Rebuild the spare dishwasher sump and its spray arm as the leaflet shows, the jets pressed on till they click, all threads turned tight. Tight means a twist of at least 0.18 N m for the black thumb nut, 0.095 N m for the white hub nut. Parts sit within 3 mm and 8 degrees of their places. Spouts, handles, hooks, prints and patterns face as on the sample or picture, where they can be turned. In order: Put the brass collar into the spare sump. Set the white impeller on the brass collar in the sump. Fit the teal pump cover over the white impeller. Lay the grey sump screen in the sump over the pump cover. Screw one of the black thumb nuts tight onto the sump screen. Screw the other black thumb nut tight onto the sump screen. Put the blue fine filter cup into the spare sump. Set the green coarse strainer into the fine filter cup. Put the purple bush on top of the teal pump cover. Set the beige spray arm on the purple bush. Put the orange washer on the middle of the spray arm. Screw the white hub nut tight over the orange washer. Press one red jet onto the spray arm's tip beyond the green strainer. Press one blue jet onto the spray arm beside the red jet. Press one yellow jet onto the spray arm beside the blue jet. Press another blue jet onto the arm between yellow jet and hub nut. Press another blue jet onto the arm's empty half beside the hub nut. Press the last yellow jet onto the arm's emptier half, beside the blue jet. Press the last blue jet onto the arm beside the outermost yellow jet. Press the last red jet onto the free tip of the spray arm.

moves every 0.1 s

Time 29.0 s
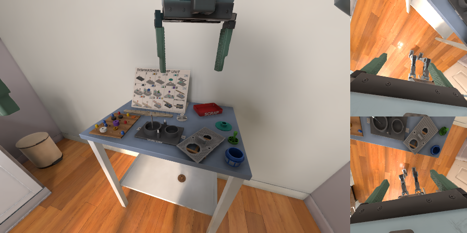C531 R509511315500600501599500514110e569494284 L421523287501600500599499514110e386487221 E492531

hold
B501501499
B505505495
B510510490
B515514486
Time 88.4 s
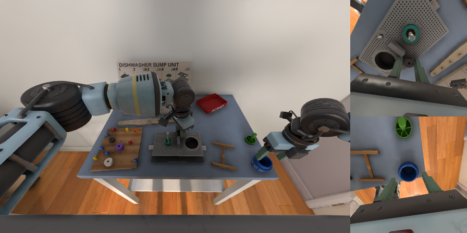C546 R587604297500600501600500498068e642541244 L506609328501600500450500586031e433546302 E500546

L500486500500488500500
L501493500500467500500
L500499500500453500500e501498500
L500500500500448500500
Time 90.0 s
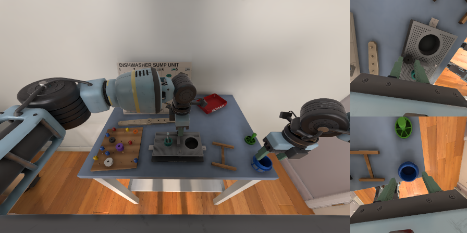C546 R587604297500600501600500498068e642541244 L505606328499600500515500401031e433544302 E500546

L500499500500447500500
L500500500500448500500e500498500
L500500500501448500500
L500500500501447500500
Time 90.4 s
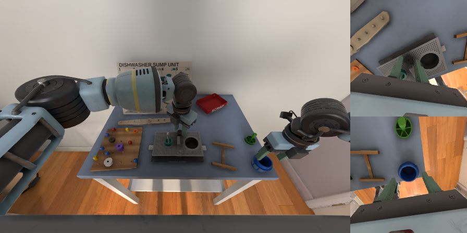C546 R587604297500600501600500498068e642541244 L505605328499600500581501441031e434543302 E500546

L500500500500447499500e499498500
L499500500500448499500
L500499500500448500500
L501500500500447500500
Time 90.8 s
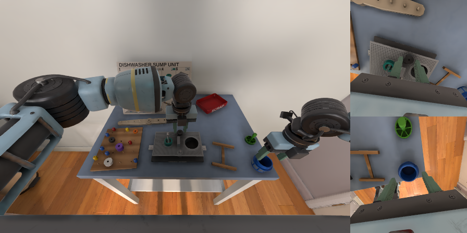C546 R587604297500600501600500498068e643541244 L505605328499600500599501516031e433543302 E500546

L500505500500459500500e500501500
L500513500500480500500e501503500
L500514500
hold
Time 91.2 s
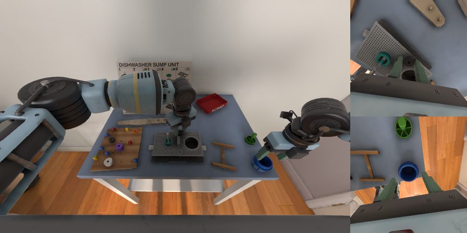C546 R587604297500600501600500498068e642541244 L505609328499600499586501551031e434544302 E500546

L500502500
hold
L500500500500500500490
hold
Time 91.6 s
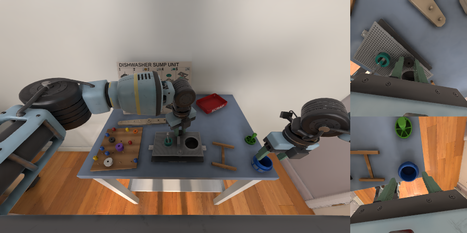C546 R587604297500600501600500498068e642541244 L505610328499600499586501551025e434544302 E500546

hold
hold
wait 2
L499500500500522500500
L499500500500544500500
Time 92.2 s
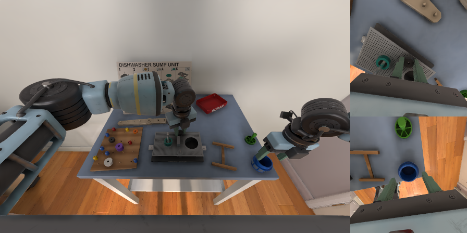C546 R587604297500600501600500498068e642541244 L505610328499600500595501531025e434545302 E500546

L500500500500552500500e500499500
L500500500500552500500
L500500500500552500500
L500500500500553500500e500500500
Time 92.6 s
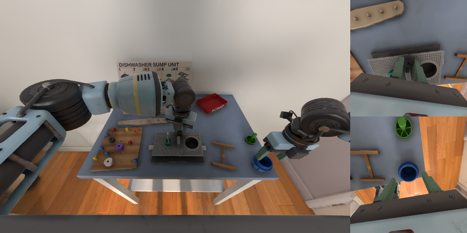C546 R587604297500600501600500498068e642541244 L505610328500600500589500455025e434545302 E500546

L500500500500553500500
L500500500500552501500
L500500500500552501500e501499500
L500500500500553500500
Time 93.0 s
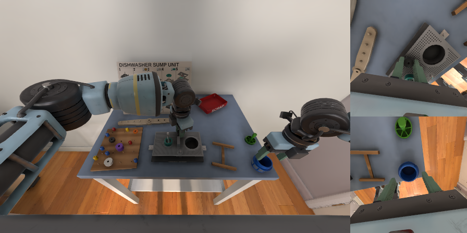C546 R587604297500600501600500498068e642541244 L505610328500600500531500405025e433545302 E500546

L501500500500553500500
L501500499500552501500e501499500
L501500499500552501500
L501500499500553500500
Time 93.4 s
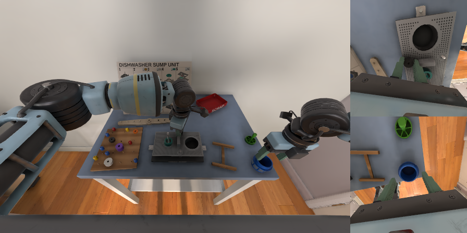C546 R587604297500600501600500498068e642541244 L505610328499600501455500411025e434545302 E500546

L501500499499553500500e499499500
L500500499499553500500
L500500499500552500500
L500500499500552500500e500500500
